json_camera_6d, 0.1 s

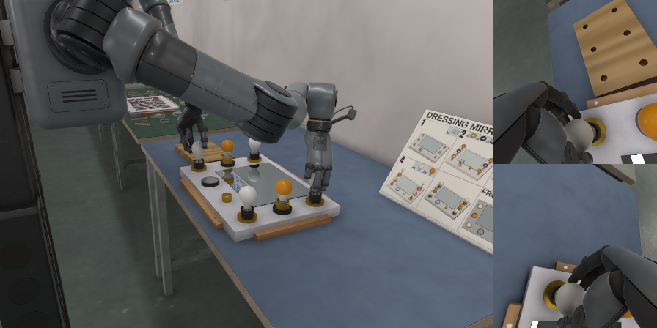R 190 42 1017, -8 70 71, -3 71 -71, 47, tips 16 12 124, 26 76 125, 6 74 125, -13 41 60. L -161 -58 1241, 25 97 6, 71 -14 -69, 47, tips 16 -14 123, 26 -78 125, 6 -78 125, -13 -41 59. Base. Camera 507, 1 -93 -36
{"right": {"position": [0.190, 0.042, 1.017], "rotation": [0.996, 0.081, 0.038, -0.030, 0.708, -0.706], "gripper": 0.047, "thumb": [0.016, 0.012, 0.124], "index": [0.026, 0.076, 0.125], "middle": [0.006, 0.074, 0.125], "ring": [-0.013, 0.041, 0.060]}, "left": {"position": [-0.161, -0.058, 1.241], "rotation": [0.654, -0.214, 0.726, 0.715, -0.140, -0.685], "gripper": 0.047, "thumb": [0.016, -0.014, 0.123], "index": [0.026, -0.078, 0.125], "middle": [0.006, -0.078, 0.125], "ring": [-0.013, -0.041, 0.059]}, "base": [0.000, 0.000, 0.000]}

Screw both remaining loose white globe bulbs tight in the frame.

{"right": {"position": [0.192, 0.042, 1.016], "rotation": [0.954, -0.020, 0.298, 0.227, 0.700, -0.678], "gripper": 0.056, "thumb": [0.016, 0.011, 0.124], "index": [0.027, 0.082, 0.125], "middle": [0.006, 0.082, 0.124], "ring": [-0.013, 0.040, 0.066]}, "left": {"position": [-0.162, -0.058, 1.241], "rotation": [0.653, -0.214, 0.726, 0.715, -0.139, -0.685], "gripper": 0.054, "thumb": [0.016, -0.012, 0.123], "index": [0.027, -0.082, 0.125], "middle": [0.006, -0.082, 0.125], "ring": [-0.013, -0.040, 0.065]}, "base": [0.000, 0.000, 0.000]}
